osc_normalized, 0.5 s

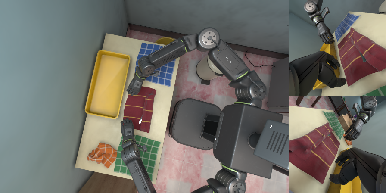R 607 -106 77, 30 2 -95, 2 100 3, 34, tips 13 16 104, 18 63 105, 3 62 105, -11 63 102, -23 65 92. L 582 114 83, 24 2 -97, -27 96 -5, 34, tips 12 -16 104, 18 -62 105, 4 -62 105, -10 -63 102, -23 -64 92. Base. Camera 517 -6 995, 2 -7 -100, -97 -26 0

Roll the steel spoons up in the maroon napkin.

[0.092, 0.047, -0.232, 0.001, -0.004, 0.011, 0.15, 0.000, 0.000, 0.000, 0.000, 0.000, 0.000, 0.000, 0.000, 0.000, 0.000, 0.000, 0.000, 0.000, 0.000, 0.000, 0.165, -0.069, -0.273, 0.042, -0.081, -0.215, 0.16, 0.000, 0.000, 0.000, 0.000, 0.000, 0.000, 0.000, 0.000, 0.000, 0.000, 0.000, 0.000, 0.000, 0.000, 0.000, 0.000, 0.000, 0.000]
